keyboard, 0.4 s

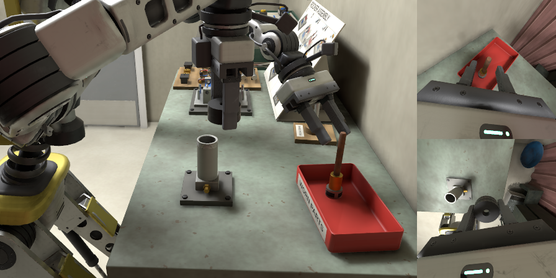R 23 243 572, 0 100 0, 25 0 -97, 49. L 233 336 693, 44 64 -63, -82 0 -57, 44. Base. Camera 466, 0 45 89, 100 0 0

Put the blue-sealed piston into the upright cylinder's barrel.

R> x10 L> a5 r28 w82 q7
